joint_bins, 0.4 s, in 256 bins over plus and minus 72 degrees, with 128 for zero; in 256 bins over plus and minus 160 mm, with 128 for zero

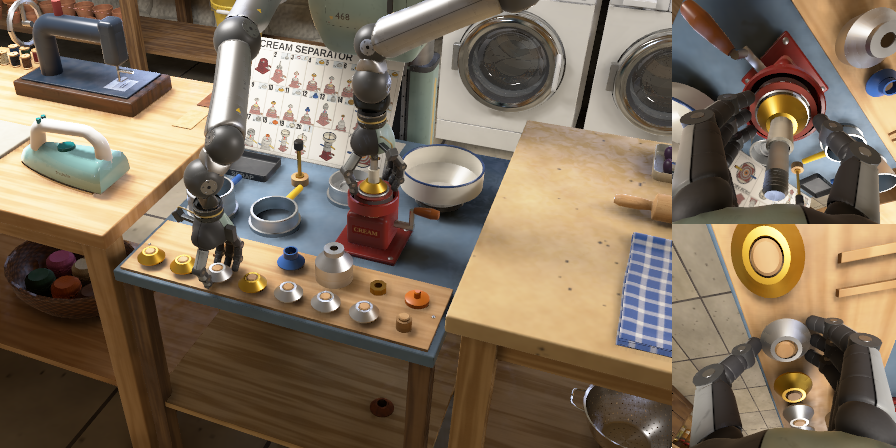R joints 85 -5 -137 28 -60 38 -40, 689 -122 21, -3 0 -100, -100 9 3, 55, tips 0 -35 144, 23 33 146, 0 38 146, -23 32 146. L joints 114 27 -122 119 -64 11 -49, 441 133 150, -3 2 -100, 69 -73 -4, 72, tips 0 44 144, 23 -41 147, 0 -46 146, -23 -41 146. Torso joints 682. Base. Camera 1735 573 1010, -76 -31 -58, -37 93 -1

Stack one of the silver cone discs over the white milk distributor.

137 135 141 145 120 117 129 80 128 129 128 128 127 128 128 126 128 128 127 128 134 132 131 129 124 134 128 157 128 127 128 128 128 128 128 130 128 128 128 128 128 128 128 128
